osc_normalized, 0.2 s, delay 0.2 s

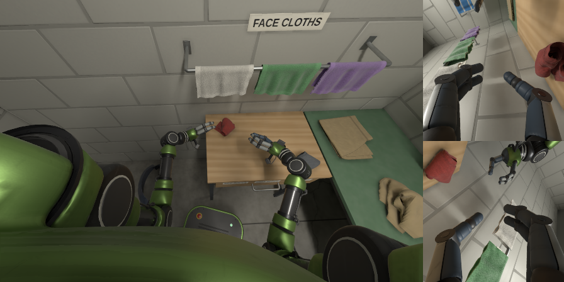R 520 -94 1015, 39 92 -2, -75 33 57, 36, tips 0 -27 146, 12 26 147, -12 26 146. L 559 129 969, 58 -81 12, 37 13 -92, 35, tips 0 27 145, 12 -26 147, -12 -26 146. Base. Head 14 60. Camera 97 16 1637, 48 12 -87, 24 -97 0

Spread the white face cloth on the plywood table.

[0.006, 0.025, 0.057, 0.185, 0.012, -0.076, 0.43, 0.000, 0.000, 0.000, 0.000, 0.000, 0.000, 0.000, 0.000, 0.000, -0.043, -0.009, 0.094, -0.069, -0.090, 0.065, 0.44, 0.000, 0.000, 0.000, 0.000, 0.000, 0.000, 0.000, 0.000, 0.000, 0.000, 0.000, 0.000, 0.000, 0.000]
